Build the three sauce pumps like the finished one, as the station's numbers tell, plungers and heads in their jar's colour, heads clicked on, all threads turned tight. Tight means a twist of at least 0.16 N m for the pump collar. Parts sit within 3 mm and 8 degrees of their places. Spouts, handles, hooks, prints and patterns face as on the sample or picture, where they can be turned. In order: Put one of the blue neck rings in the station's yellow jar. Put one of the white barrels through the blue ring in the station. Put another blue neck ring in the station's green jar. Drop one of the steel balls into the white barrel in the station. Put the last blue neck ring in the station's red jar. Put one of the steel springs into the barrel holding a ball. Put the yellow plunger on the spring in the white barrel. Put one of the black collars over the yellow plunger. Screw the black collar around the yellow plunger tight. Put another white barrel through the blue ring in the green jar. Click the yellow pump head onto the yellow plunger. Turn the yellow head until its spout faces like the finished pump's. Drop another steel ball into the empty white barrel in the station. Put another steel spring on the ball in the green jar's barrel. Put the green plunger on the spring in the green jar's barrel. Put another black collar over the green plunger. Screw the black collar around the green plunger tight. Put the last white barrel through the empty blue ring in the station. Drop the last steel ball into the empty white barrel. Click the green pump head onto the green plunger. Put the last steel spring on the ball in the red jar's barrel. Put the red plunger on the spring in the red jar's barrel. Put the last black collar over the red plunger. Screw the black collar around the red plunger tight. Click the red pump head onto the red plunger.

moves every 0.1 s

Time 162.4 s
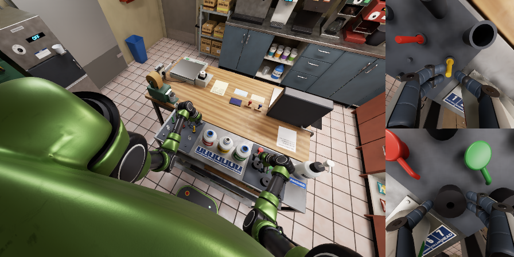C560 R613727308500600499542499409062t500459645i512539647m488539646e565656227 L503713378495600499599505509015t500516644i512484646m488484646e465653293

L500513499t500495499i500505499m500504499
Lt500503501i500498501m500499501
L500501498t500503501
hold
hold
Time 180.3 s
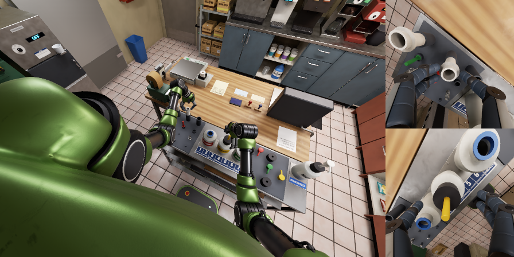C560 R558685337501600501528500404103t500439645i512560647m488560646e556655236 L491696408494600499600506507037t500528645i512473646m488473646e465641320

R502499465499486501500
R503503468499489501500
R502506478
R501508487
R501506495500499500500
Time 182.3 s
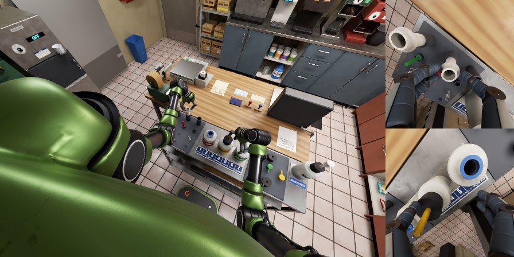C560 R568687329500600501542501409110t500433644i512560647m488560646e558656231 L491696408494600499600506507037t500528645i512473646m488473646e465641320

R510502481t500508502
R504501478t500512503
R499502478t500511502
R495503480t500510502
R490503483t500509502
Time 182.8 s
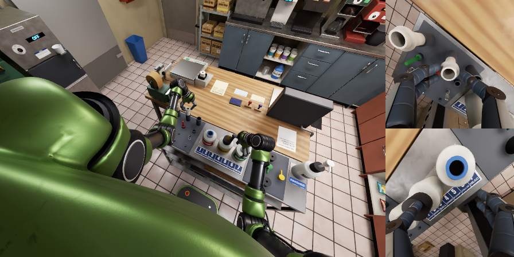C560 R569687323500600502541502409105t500438645i512560647m488560646e557657225 L491696408494600499600506507037t500528645i512473646m488473646e465641321

R487504486
R484504490
R482504494
R481504499t500505501
R482505503t500503501
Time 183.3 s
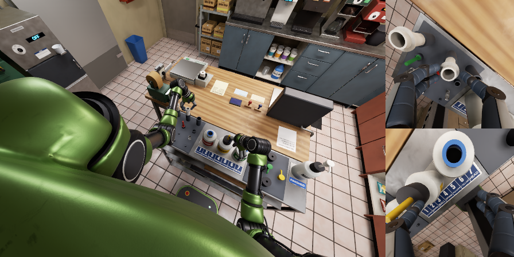C560 R564687320500600502541502409101t500441646i512560647m488560646e556657221 L491696408494600499600506507037t500528645i512473646m488473646e465641321

R484505508
R487505512t500501500
R492505515t500500501
R497505516t500499500
R502505516t500497500
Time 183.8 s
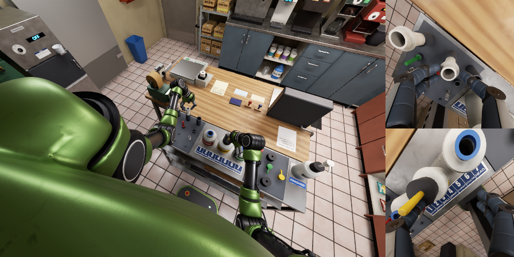C560 R559687326499600502541502409100t500443646i512560647m488560646e556657226 L491696408494600499600506507037t500528645i512473646m488473646e465641321

R506505515t500496500
R511505513
R514505510t500495499
R517505505t500495499
R518505501
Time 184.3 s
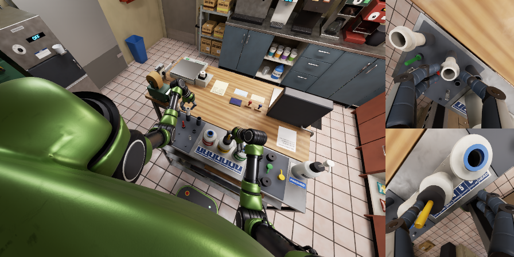C560 R563687331499600502542502409102t500440646i512560647m488560646e557656232 L491696408494600499600506507037t500528645i512473646m488473646e465640321

R518504496t500496499
R517504492
R514503487
R511503483t500502501
R506502481t500505501
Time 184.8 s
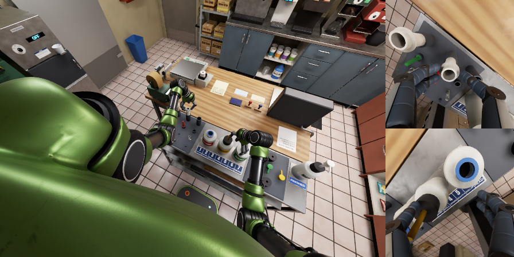C560 R569688327499600502542502409110t500432644i512560647m488560646e558656229 L491696408494600499600506507037t500528645i512473646m488473646e465640321

R502502479t500506502
R496502480t500508502
R491503481t500508502
R487503485t500509502
R484503489t500508502
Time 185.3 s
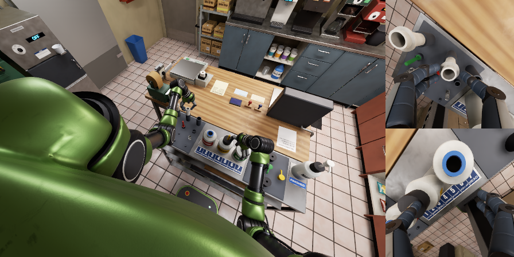C560 R568688321500600502541502409107t500436645i512560647m488560646e556657223 L491696408494600499600506507037t500528645i512473646m488473646e465641321

R482504494t500508502
R481504498t500507502
R482504502
R483505506
R487505511
